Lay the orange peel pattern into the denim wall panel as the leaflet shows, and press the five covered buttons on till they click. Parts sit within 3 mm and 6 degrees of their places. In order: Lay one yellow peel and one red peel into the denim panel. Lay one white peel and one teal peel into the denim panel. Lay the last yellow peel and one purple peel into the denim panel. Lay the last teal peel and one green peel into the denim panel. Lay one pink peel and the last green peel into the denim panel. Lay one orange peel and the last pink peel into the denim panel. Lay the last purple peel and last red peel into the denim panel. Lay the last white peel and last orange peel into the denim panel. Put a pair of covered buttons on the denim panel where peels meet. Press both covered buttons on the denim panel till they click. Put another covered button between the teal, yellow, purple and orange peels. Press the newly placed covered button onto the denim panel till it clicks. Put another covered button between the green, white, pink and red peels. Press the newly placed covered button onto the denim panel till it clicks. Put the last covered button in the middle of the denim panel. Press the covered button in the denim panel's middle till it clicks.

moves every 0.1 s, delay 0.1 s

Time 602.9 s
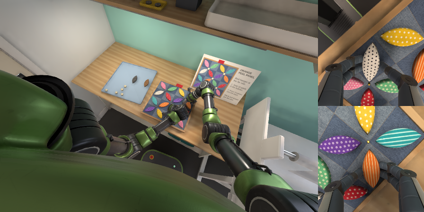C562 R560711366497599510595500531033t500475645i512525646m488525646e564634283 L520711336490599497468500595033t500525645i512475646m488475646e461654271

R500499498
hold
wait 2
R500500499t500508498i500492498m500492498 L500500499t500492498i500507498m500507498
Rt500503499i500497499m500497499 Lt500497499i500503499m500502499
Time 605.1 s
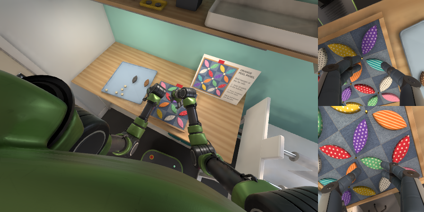C562 R529699359500600500565500424044t500469645i512530646m488530646e551648260 L487699365500600500438500579044t500531645i512470646m488470646e457654275

hold
hold
hold
L500500499 B502502502
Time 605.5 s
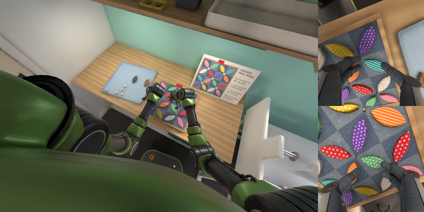C562 R528699359500600501563501422044t500469645i512530646m488530646e550649259 L486699366500600500438500578044t500531645i512470646m488470646e457654276

B506509508
B513518516
B519528524
B525536532
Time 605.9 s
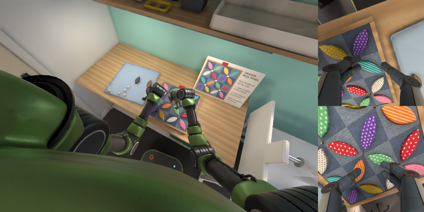C562 R528699360499600501563501422044t500469645i512530646m488530646e550649259 L485699367499600500438499578044t500531645i512470646m488470646e457654277

B529544538
B533549543
B535553546
R499499498 B536555548
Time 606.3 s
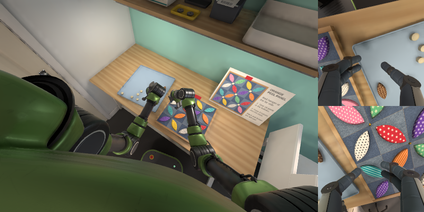C562 R528699359500600501563501422044t500469645i512530646m488530646e552648255 L486699366500600500438500578044t500531645i512470646m488470646e460654274

B536555549
B536553548
B534550544
B530545539
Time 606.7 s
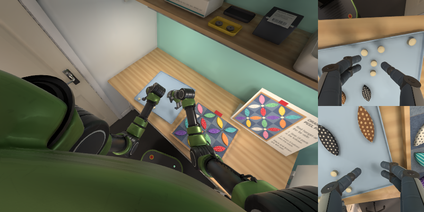C562 R529700359500600500563500422044t500469645i512530646m488530646e553649255 L486699365500600500438500578044t500531645i512470646m488470646e460654273

B525538534
B520530527
B514521518
B508511510
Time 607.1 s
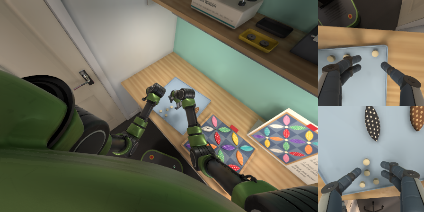C562 R529699358500600500563500422044t500469645i512530646m488530646e553649256 L486699365500600500438500578044t500531645i512470646m488470646e459654273

hold
hold
hold
hold
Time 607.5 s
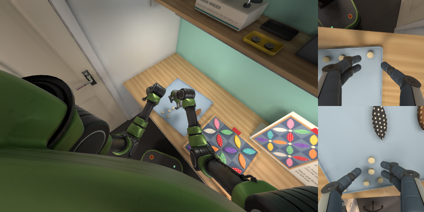C562 R529699359500600501563501422044t500469645i512530646m488530646e550649259 L486699365500600500438500578044t500531645i512470646m488470646e457654276

hold
hold
hold
hold
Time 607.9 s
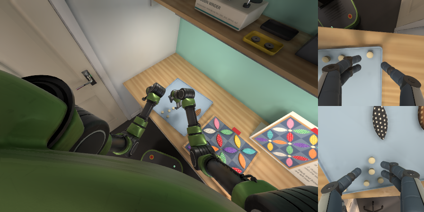C562 R529700359500600500563500422044t500469645i512530646m488530646e551649259 L486699366500600500438500578044t500531645i512470646m488470646e457654275

hold
R501511499t500504500i500495500m500496500 L501501498500494500500t500495500i500504500m500504500
R501524500 L501503499500487500500
R501533500t500504500m500496500 L501505499500482500500i500505500
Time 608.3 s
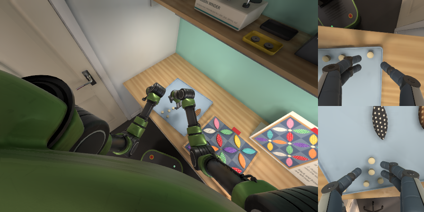C562 R528701359500600501563501422041t500470645i512528646m488529646e550649260 L486699366500600500435500576041t500529645i512471646m488472646e457654276

R501532500500500500500t500504500i500496500m500496500 L501505499500481500500t500496500i500504500m500504500
R501526499t500504500i500497500m500496500 L501505498500481500500t500499500i500501500m500500501
R500518499t500506499i500495499m500496499 L500506498500482500500t500493498i500504499m500504499
R500510498t500502500i500499500m500498500 L500513498500484500500t500498500i500502500m500502500
